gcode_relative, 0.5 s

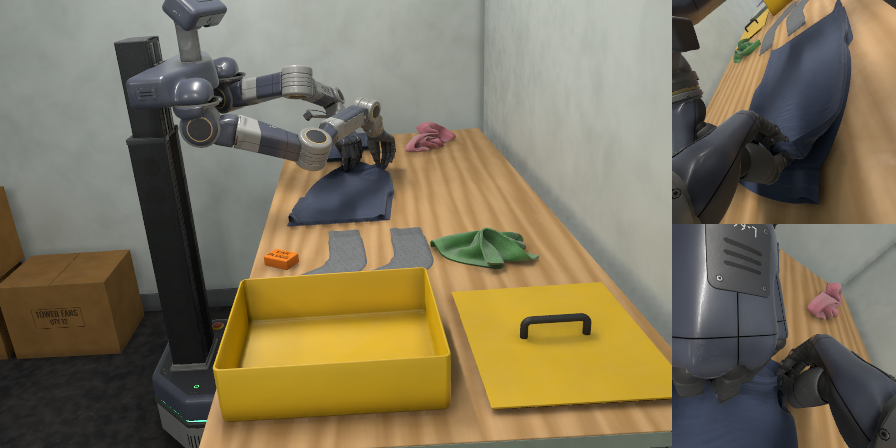R 554 177 38, 0 0 -100, 38 92 0, 0, tips 16 51 119, 21 60 126, 3 57 125, -13 52 122, -28 54 109. L 447 184 38, 2 -5 -100, -37 93 -5, 0, tips 12 -51 119, 22 -59 126, 2 -58 126, -12 -52 121, -28 -53 109. Base. Camera 483 -1810 639, -4 93 -38, 100 1 -8

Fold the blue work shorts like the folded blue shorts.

T1 G91 G1 X-0.1 Y-20.1 Z29.5
T2 G91 G1 X-1.0 Y-19.8 Z29.5 A1.3 B0.6 C0.0 S0.0
T2 M100 (thumb) -0.3 -1.2 -0.7
T2 M100 (index) -0.2 2.0 -0.4
T2 M100 (middle) 0.0 1.1 -0.4
